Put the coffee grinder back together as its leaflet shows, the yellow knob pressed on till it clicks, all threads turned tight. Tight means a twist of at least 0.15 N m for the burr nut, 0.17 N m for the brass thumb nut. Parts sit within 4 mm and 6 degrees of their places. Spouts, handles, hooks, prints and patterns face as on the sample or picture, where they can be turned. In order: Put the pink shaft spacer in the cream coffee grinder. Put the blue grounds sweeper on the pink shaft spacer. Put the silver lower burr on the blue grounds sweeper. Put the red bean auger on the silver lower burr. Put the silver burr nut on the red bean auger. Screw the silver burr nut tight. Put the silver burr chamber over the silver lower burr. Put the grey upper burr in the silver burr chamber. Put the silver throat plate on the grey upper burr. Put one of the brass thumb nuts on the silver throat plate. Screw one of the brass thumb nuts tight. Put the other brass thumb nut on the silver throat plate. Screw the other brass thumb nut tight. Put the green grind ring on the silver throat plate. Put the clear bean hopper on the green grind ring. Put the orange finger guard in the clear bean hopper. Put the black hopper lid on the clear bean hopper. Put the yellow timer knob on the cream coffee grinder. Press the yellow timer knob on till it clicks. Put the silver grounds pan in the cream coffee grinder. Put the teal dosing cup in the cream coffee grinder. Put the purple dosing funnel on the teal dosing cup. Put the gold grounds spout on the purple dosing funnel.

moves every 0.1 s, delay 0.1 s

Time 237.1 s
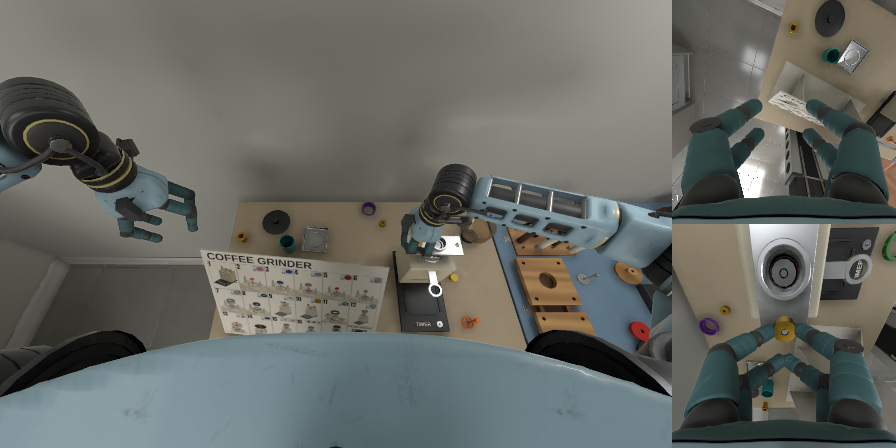C562 R547644314495600499507500400018t518484630i519518631m481505627r481495627e613571274 L425600304500600500594500535045t519530631i519470631m481469631r481530631e373548249 E500562

hold
hold
R501500499500503500500
R501500500501507500500
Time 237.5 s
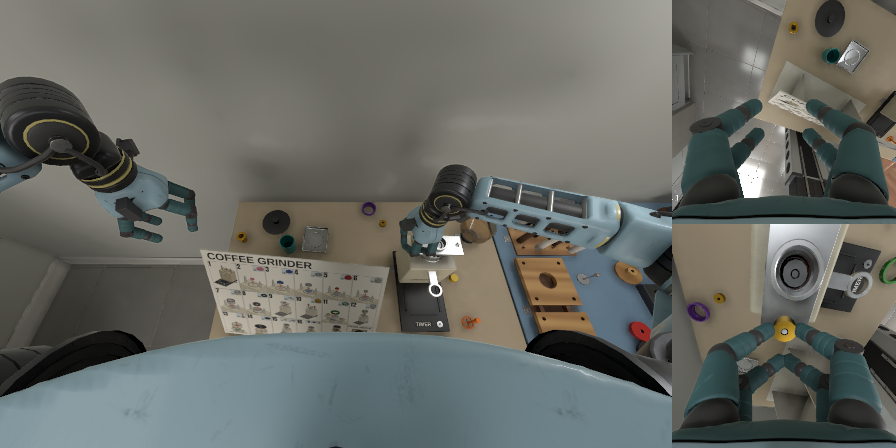C562 R547644313495600499518500402018t520484630i519518631m481505627r481495627e613571274 L425600304500600500594500535045t519530631i519470631m481469631r481530631e373548249 E500562

R501500500501512500500
R501500501501516500500
R501500501500516500500
R501499500500514500500
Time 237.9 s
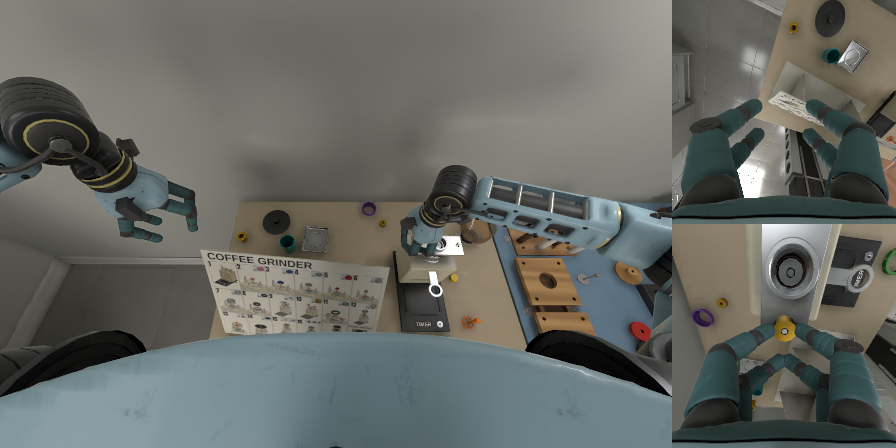C562 R547644313495600500508500400017t519484630i519518631m481505627r481495627e614571274 L425600304500600500594500535045t519530631i519470631m481469631r481530631e373548249 E500562

R501499500500510500500
hold
hold
hold
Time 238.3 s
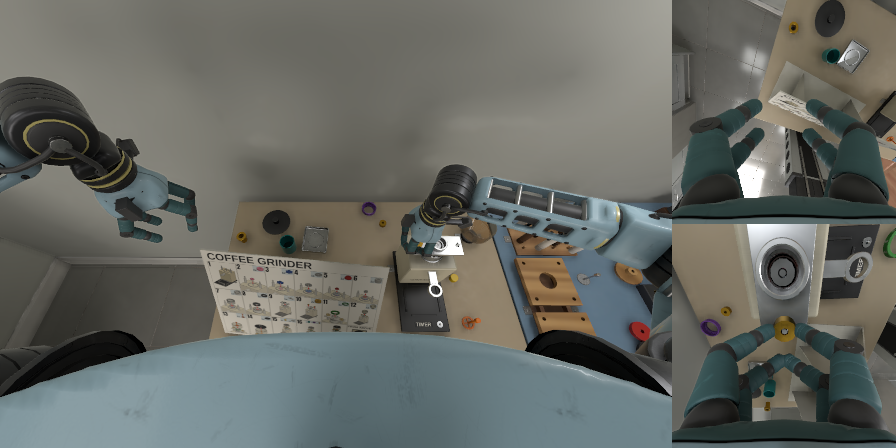C562 R547644314495600500496500400017t518484630i519517631m481505627r481495627e613571274 L425600304500600500594500535045t519530631i519470631m481469631r481530631e373548248 E500562

hold
R501500499500504500500
R501500499500507500500
R501500500500510500500t501529485i499458470
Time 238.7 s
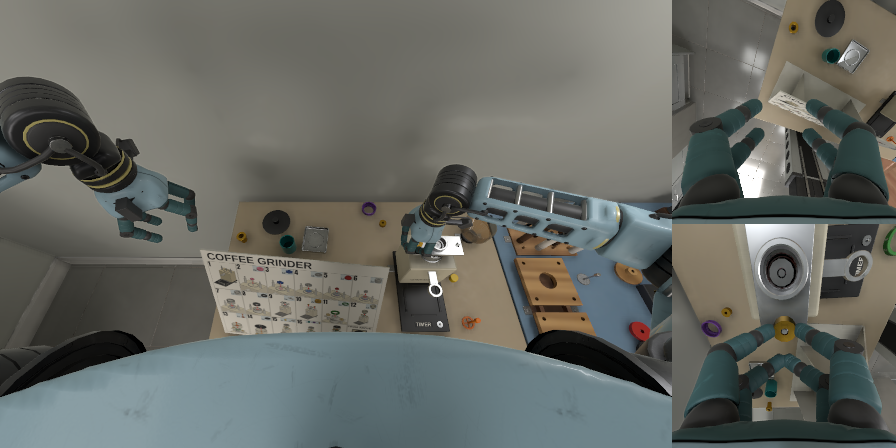C562 R547644314495600500495500400017t518484630i519517631m481505627r481495627e613571274 L425600304500600500594500535045t519530631i519470631m481469631r481530631e373548248 E500562

R501500500500511500500
hold
hold
hold
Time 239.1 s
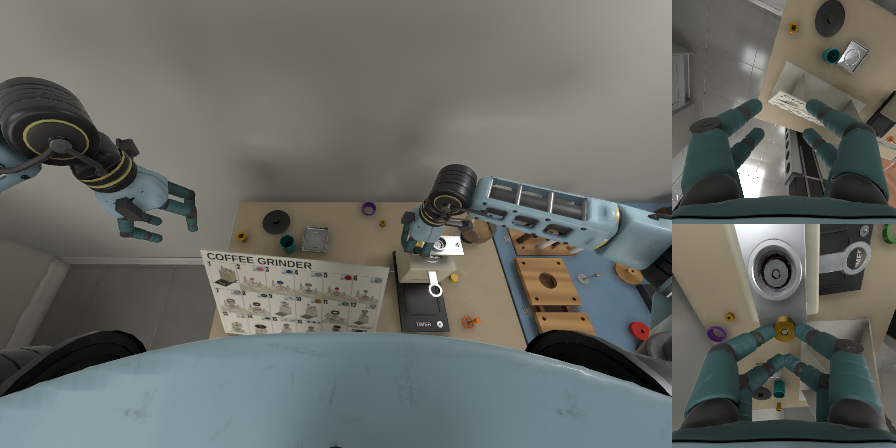C562 R547644314495600501486500401017t518484630i519517631m481505627r481495627e613572274 L425600304500600500594500535045t519530631i519470631m481469631r481530631e373548249 E500562

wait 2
Rt501515494i499476489m500484491r500516491
Rt500501500i500501500m500499500r500499500
Rt500498500i500502500m500502500r500498500
Rt500496500i500504500m500504500r500496500
Rt500496500i500504500m500504500r500497500
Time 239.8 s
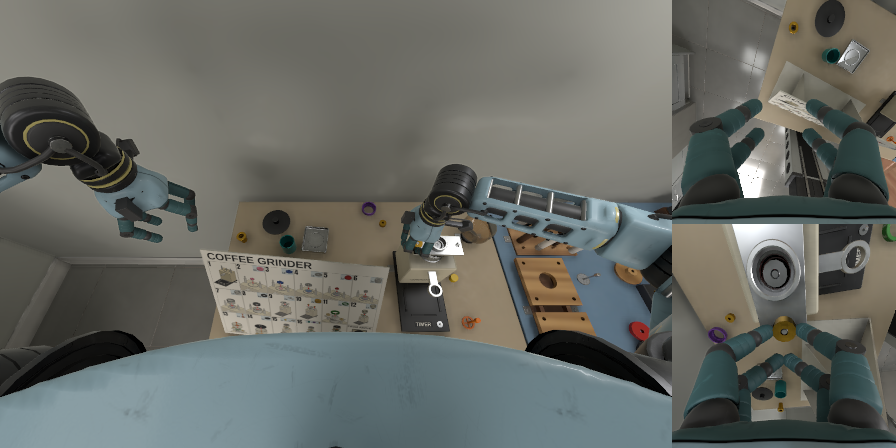C562 R547644314495600501485500401022t517481631i519520631m481507628r481492627e613572274 L425600304500600500594500535045t519530631i519470631m481469631r481530631e373548249 E500562

Rm500503500
Rt501500500i500500499m500507501r500494501
Rt501500500i500499500m500509502r500491502
Rm500509503r500491503
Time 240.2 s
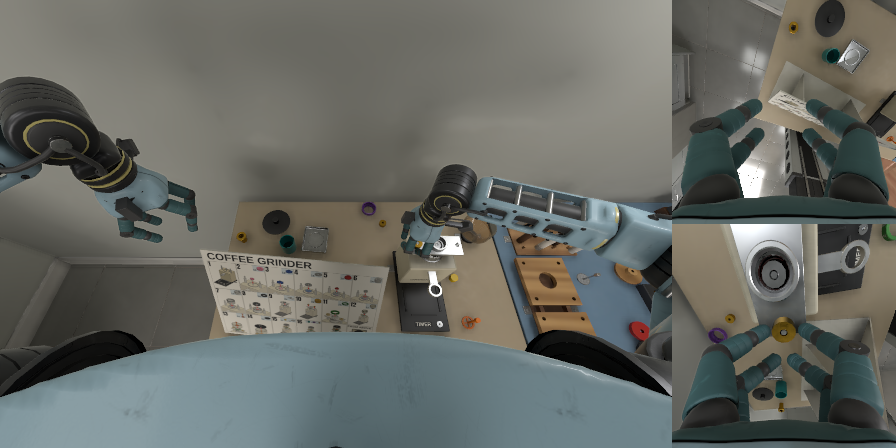C562 R547644314495600501484500401028t518479631i519522631m481513628r481488628e613572274 L425600304500600500594500535045t519530631i519470631m481469631r481530631e373548249 E500562

Rm500507502r500493502
Rr500495501
Rm500503501r500497501
Rt500499500
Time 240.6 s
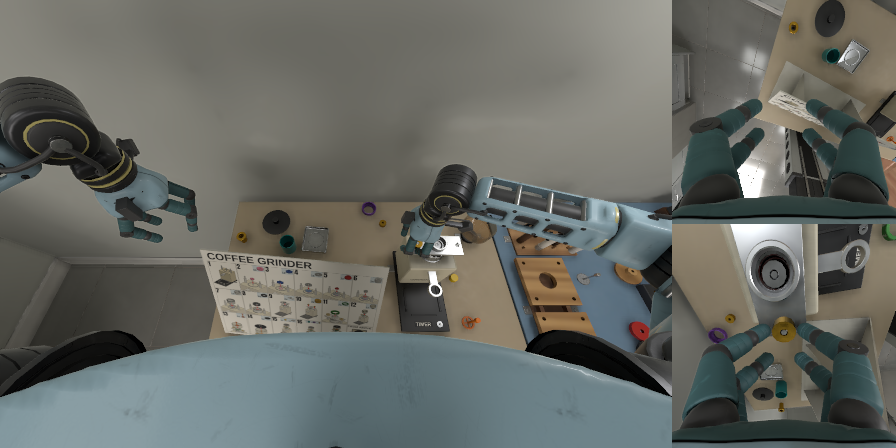C562 R547644314495600501484500401027t518479631i519522631m481521631r481479630e613572274 L425600304500600500594500535045t519530631i519470631m481469631r481530631e373548249 E500562

hold
Rm500501500
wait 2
R501497499t500498500i500503500m500503500r500497500
R501493499
R500485500500499500500
R500477502500496500500
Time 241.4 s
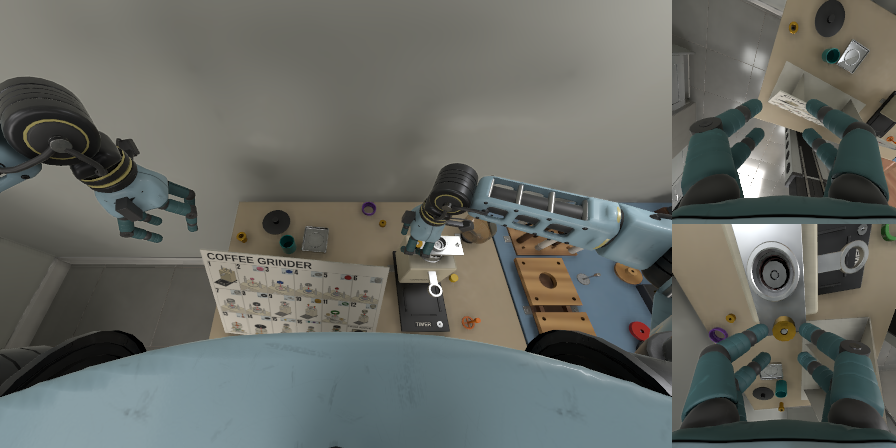C562 R547643314495600501484500401032t518476631i519524631m481524631r481476631e613571274 L425600304500600500594500535045t519530631i519470631m481469631r481530631e373548249 E500562

R499473507500487500500
R498474513500478500500e497489511
R497482521500466499500e492491517
R497490527501457499500
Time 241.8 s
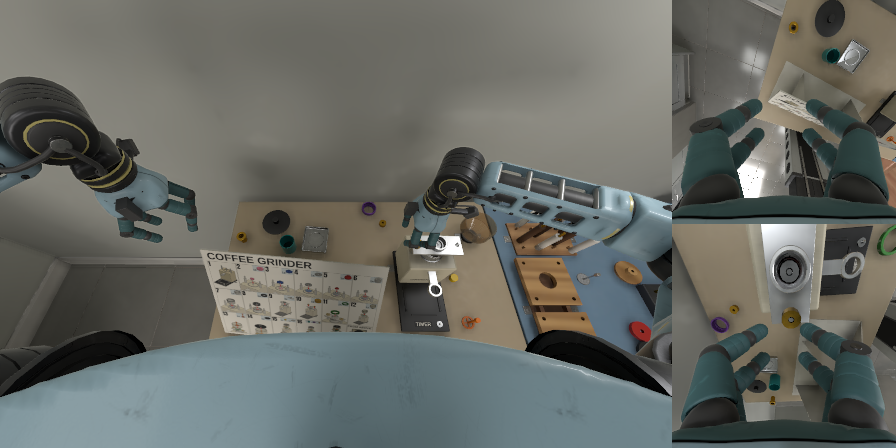C562 R547635317495600500498500400033t518476631i519525631m481525631r481475631e613569275 L425600304500600500594500535045t519530631i519470631m481469631r481530631e373548249 E500562

R497499532501451498500
R496505534501447498500
R495511534501446499500
R495518534502445499500
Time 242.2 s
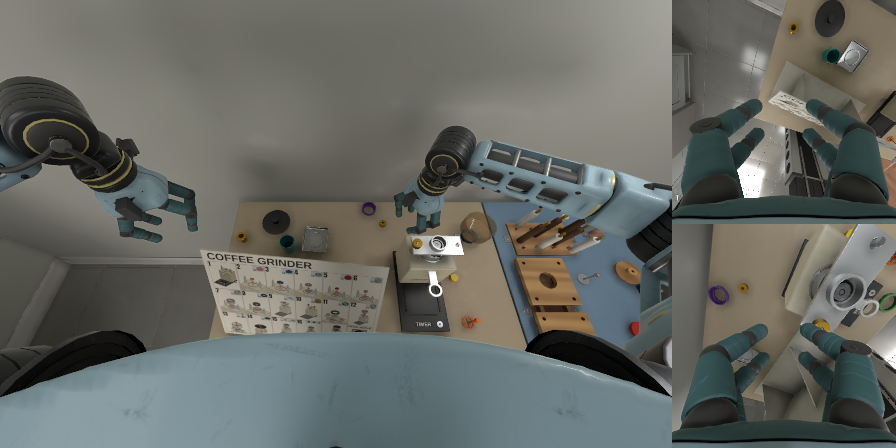C562 R546635327497600498548500412033t518476631i519525631m481525631r481475631e609568281 L425600304500600500594500535045t519530631i519470631m481469631r481530631e373548249 E500562

R496529533502446499500
R496540533503447499500
R497552531502451499500
R497562528503455500500
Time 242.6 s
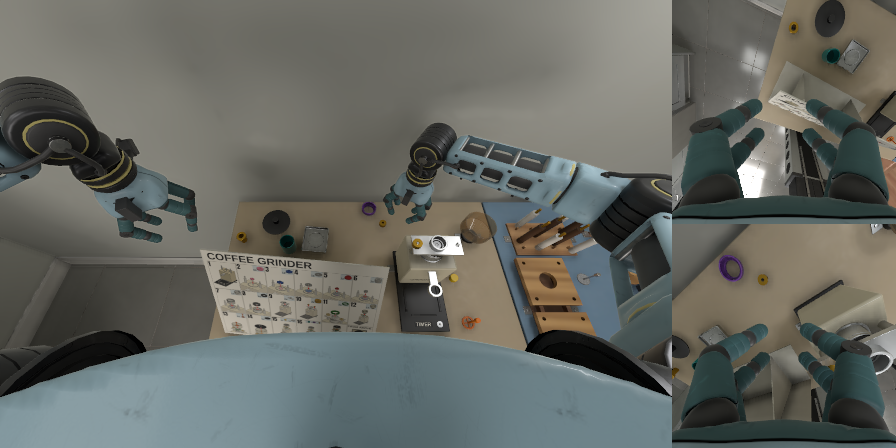C562 R544644337499600498588500452033t518476631i519525631m481525631r481475631e602570288 L425600304500600500594500535045t519530631i519470631m481469631r481530631e373548249 E500562

R497569524502460500500
R498573520503465500500
R499570517503470500500
R499563514503475500500
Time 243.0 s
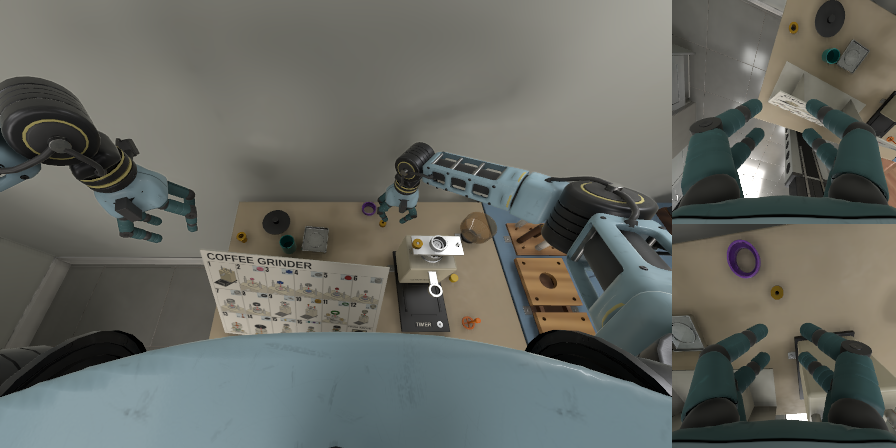C562 R543664345499600498600500492033t518476631i519525631m481525631r481475631e591577292 L425600304500600500594500535045t519530631i519470631m481469631r481530631e373548248 E500562

R500549510502481500500
R500535506502487500500
R500521503502492500500
hold
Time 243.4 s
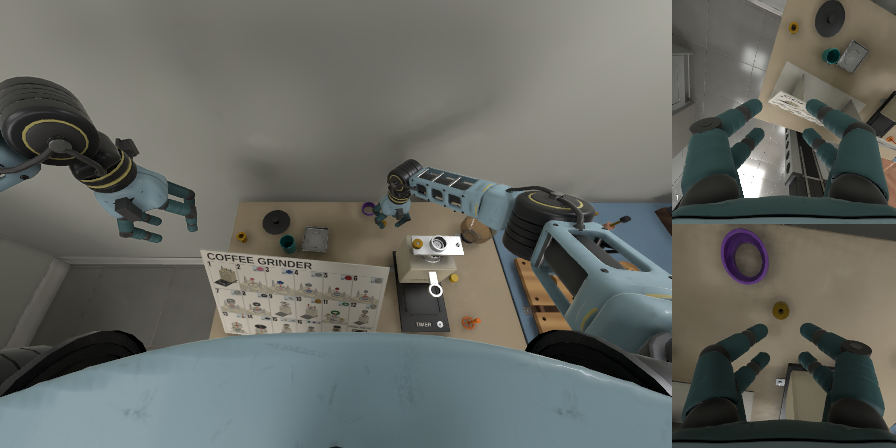C562 R543679349500600499599500512033t518476631i519525631m481525631r481475631e579585293 L425600304500600500594500535045t519530631i519470631m481469631r481530631e373548248 E500562

hold
hold
hold
hold
hold
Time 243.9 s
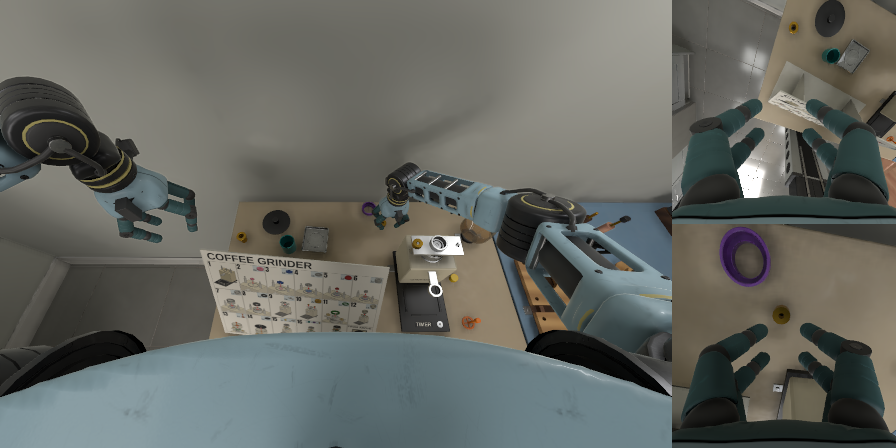C562 R543681349500600500599500515033t518476631i519525631m481525631r481475631e577586293 L425600304500600500594500535045t519530631i519470631m481469631r481530631e373548248 E500562

R501503499
R500507499500501500500
R499514499
R498519498
R498521499500501500500
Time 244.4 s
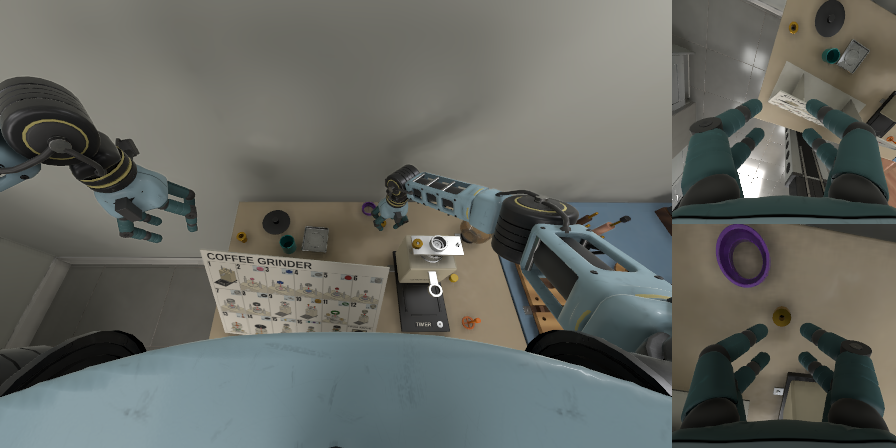C562 R543684349500600500599500514033t518476631i519525631m481525631r481475631e576587293 L425600304500600500594500535045t519530631i519470631m481469631r481530631e373548248 E500562

R498521499500501500500
R499518498
R500514498
R500510498
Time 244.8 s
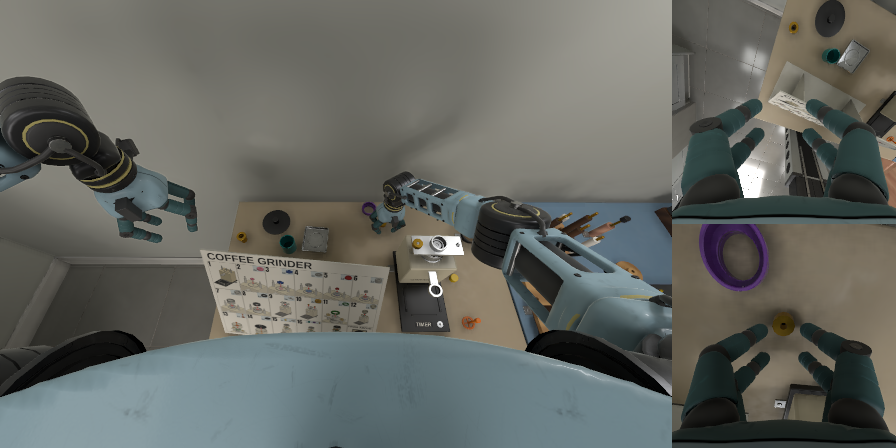C562 R542690349500600500599500513033t518476631i519525631m481525631r481475631e569590293 L425600304500600500594500535045t519530631i519470631m481469631r481530631e373548248 E500562

R501506499
R500503499
hold
hold
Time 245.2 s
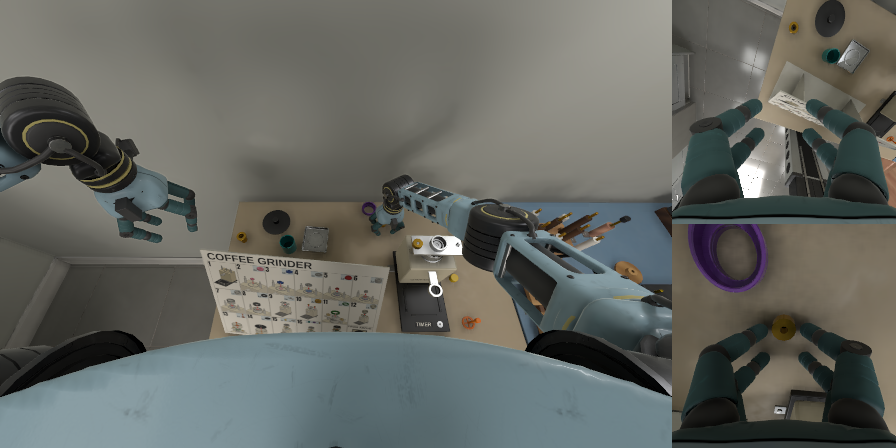C562 R542693349500600500599500513033t518476631i519525631m481525631r481475631e565591292 L425600304500600500594500535045t519530631i519470631m481469631r481530631e373548248 E500562

hold
R501499499
hold
Rt500512500i500488500m500488500r500512500
hold
Rt500503500i500497500m500497500r500503500
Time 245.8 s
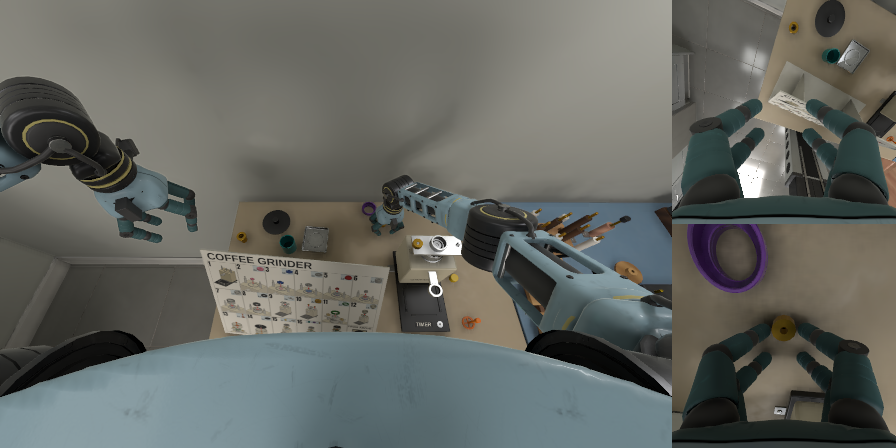C562 R542693349500600500599500513022t518481631i519520631m481520631r481480631e565591292 L425600304500600500594500535045t519530631i519470631m481469631r481530631e373548248 E500562

Rt501502498i500494497m500497498r500503498
Rt501505497i500489495m500493496r500507496
Rt500508497i500487495m500490496r500510496
hold
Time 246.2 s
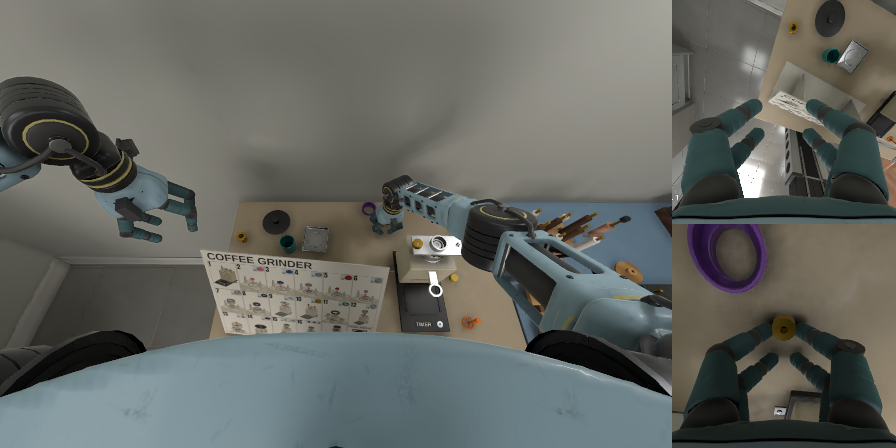C562 R542693349500600500599500513020t519482631i519518631m481513629r481488629e564591292 L425600304500600500594500535045t519530631i519470631m481469631r481530631e373548248 E500562

Rt500509497i500487496m500494498r500505498
R501498498m500497499r500503499
R501497499
R501492499
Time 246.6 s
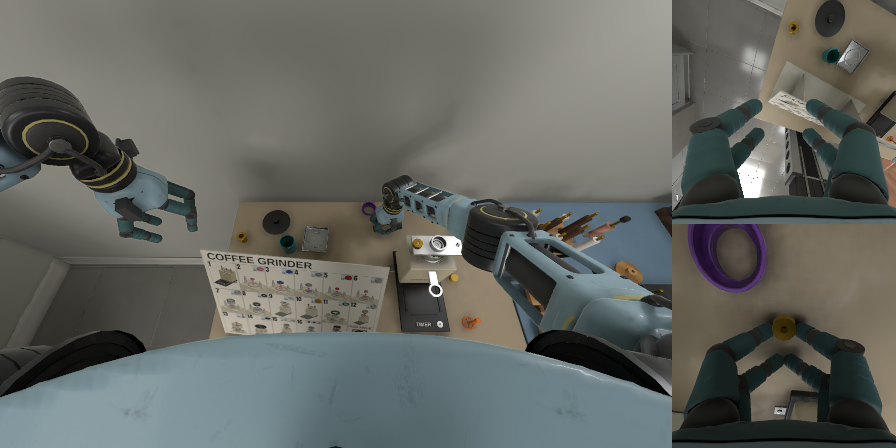C562 R542693349500600500599500513020t519483631i519518631m481507627r481493627e565591292 L425600304500600500594500535045t519530631i519470631m481469631r481530631e373548248 E500562

R502485499
R504474497500497500500
R508462495500494500500
R513451491500490500500
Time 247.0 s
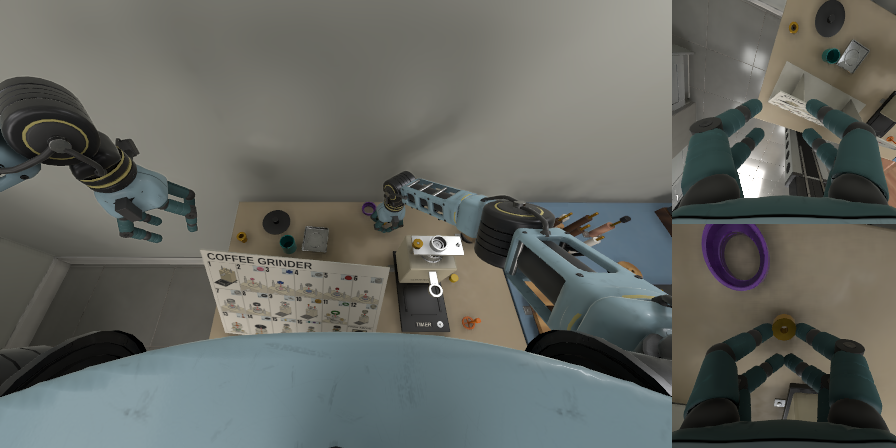C562 R543688349500600500599500514020t519483631i519518631m481507627r481493627e570590293 L425600304500600500594500535045t519530631i519470631m481469631r481530631e373548248 E500562

R519441488500486500500
R524435485499481500500
R527433483499478500500
R531433481499475500500
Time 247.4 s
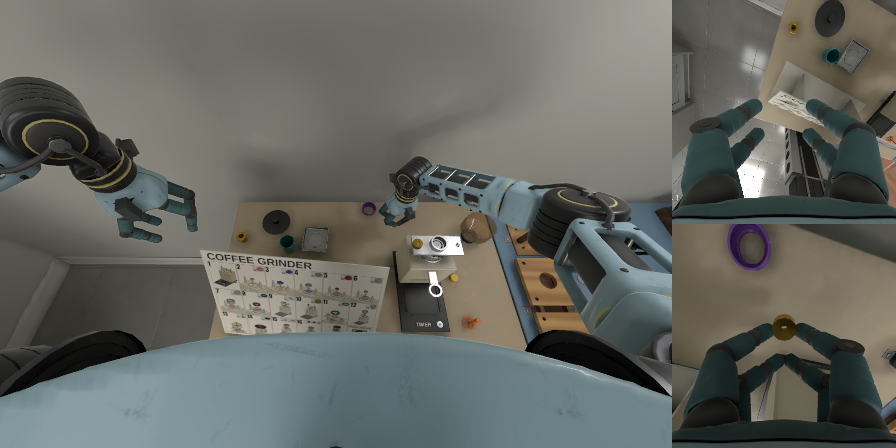C562 R548670346500600501596500529020t519483631i519518631m481507627r481493627e587581292 L425600304500600500594500535045t519530631i519470631m481469631r481530631e373548248 E500562

R534435479499472500500
R538438477499469500500
R541441475499466500500
R545445473499463500500
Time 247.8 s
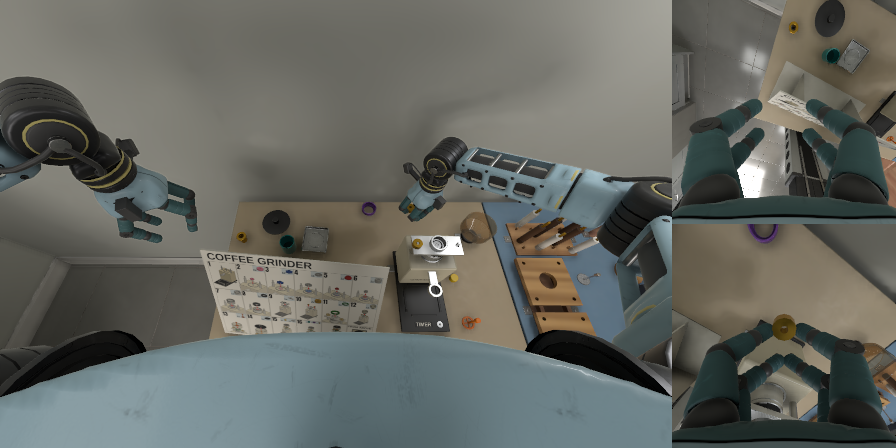C562 R558651340500600501583499556020t519483631i519518631m481507627r481493627e603570286 L425600304500600500594500535045t519530631i519470631m481469631r481530631e373548248 E500562

R549449471499459500500i501486495
R549455470499459500500
R548461471499460500500i501486495
R541469476499466500500i501486495
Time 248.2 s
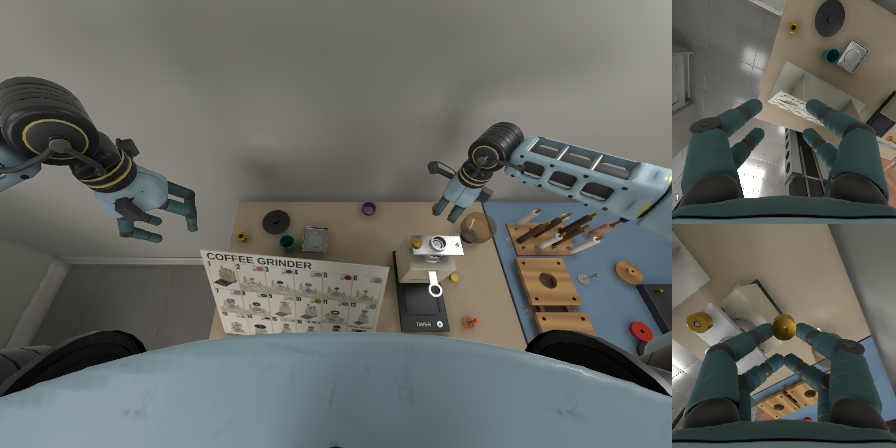C562 R572636332500600501553499584019t519483631i519518631m481507627r481493627e616561275 L425600304500600500594500535045t519530631i519470631m481469631r481530631e372548249 E500562

R531478481499473499500i501486495
R520486488499482499500i501486495
R511492493i502486495
Ri502486495
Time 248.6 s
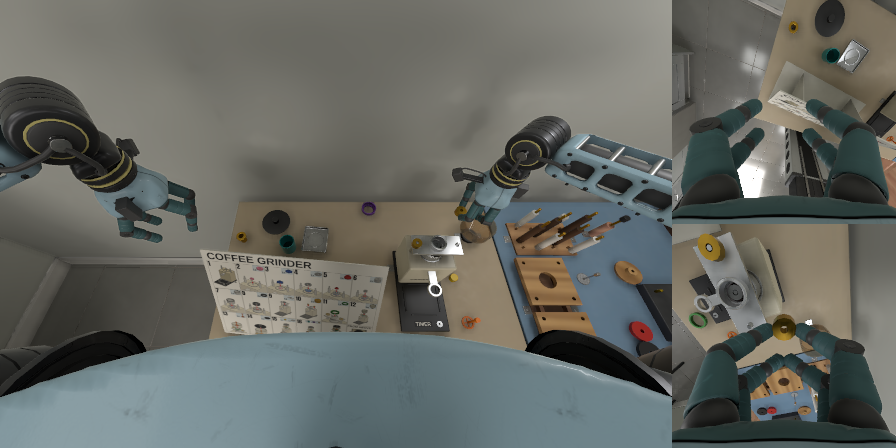C562 R581629327500600501528500596019t519483631i519518631m481507627r481493627e622556264 L425600304500600500594500535045t519530631i519470631m481469631r481530631e372548249 E500562

Ri502486495
Ri502486495
Ri502486495
Ri502486495
Ri502486495 B496500500
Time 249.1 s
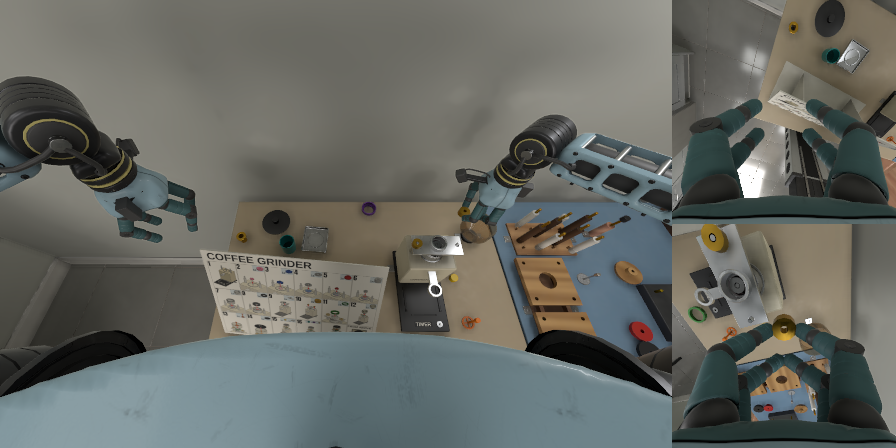C562 R582628326500600500526500597019t519483631i519518631m481507627r481493627e622556263 L425600304500600500594500535045t519530631i519470631m481469631r481530631e372548249 E500562

Ri502486495 B484500500
Ri502486495 B471500501
Ri502486495 B465500501
Ri502486495 B470500501
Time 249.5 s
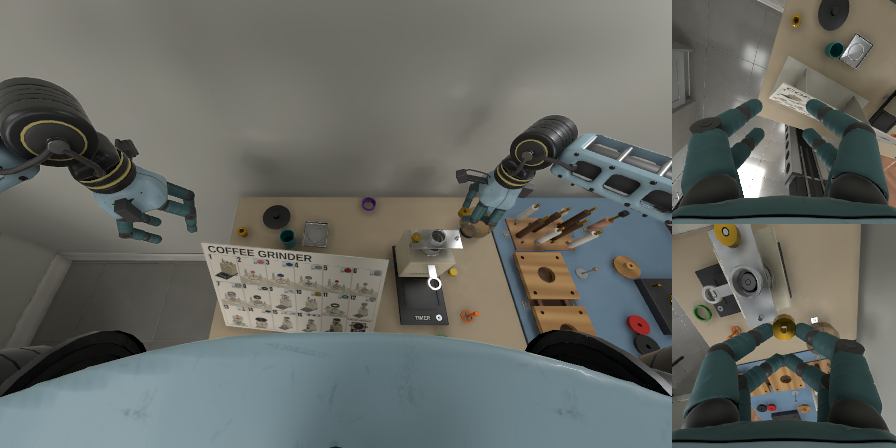C563 R582629325500600499526501597019t519483631i519518631m481507627r481493627e623555262 L425600303500600499594500535045t519530631i519470631m481469631r481530631e372548248 E500562

Ri502486495 B484500500
Ri502486495
Ri502486495
Ri502486495
